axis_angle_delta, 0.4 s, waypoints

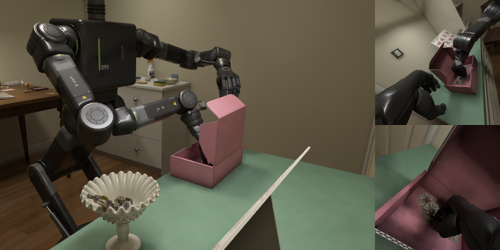R 486 22 800, -4 0 -100, 100 -2 -4, 0, tips 15 37 124, 16 57 125, 7 44 68, -10 42 61, -22 40 56. L 437 234 981, 19 -24 -95, -60 74 -31, 40, tips 15 -19 124, 21 -75 125, 4 -74 125, -12 -75 122, -28 -77 109. Base. Camera 883 -808 1209, -48 83 -29, 86 51 3

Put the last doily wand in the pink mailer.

right gripper: 0.5; thumb: 0.0 -0.6 0.1; index: -0.1 0.4 0.0; middle: -0.1 -0.1 0.5; ring: 0.0 -0.2 0.5; little: 0.1 -0.1 0.3
left rotation: 0.83 -0.56 0.00 0.1; gripper: 4.0; thumb: 0.0 0.1 0.0; index: 0.0 0.1 0.0; middle: 0.0 0.0 0.0; ring: 0.0 0.0 0.0; little: 0.0 0.0 0.0
base: 0.0 0.0 0.0
